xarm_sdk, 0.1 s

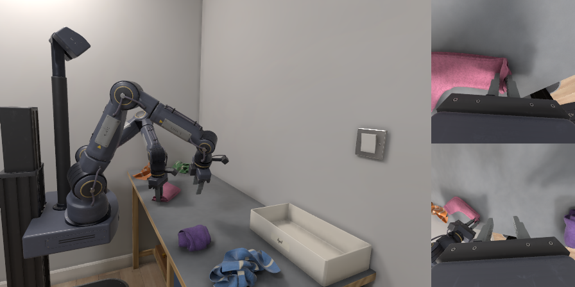R 458 -268 910, 4 47 -88, -8 -88 -47, 44. L 371 2 775, 8 9 -99, -66 -74 -12, 14. Base. Camera 86 -1167 1231, 44 89 -14, 90 -44 4
right.set_servo_cartesian([458.1, -267.9, 910.0, -152.0, -0.1, -5.0])
right.set_gripper_position(338)
left.set_servo_cartesian([371.2, 1.9, 775.1, -173.0, -0.2, -41.4])
left.set_gripper_position(110)
base.move(0.0, 0.0, 0.0)

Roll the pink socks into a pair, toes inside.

right.set_servo_cartesian([457.9, -268.2, 910.0, -152.0, -0.1, -5.0])
left.set_servo_cartesian([374.4, 5.7, 774.1, -173.0, 0.2, -41.3])
left.set_gripper_position(0)
base.move(-0.1, -0.2, 0.0)
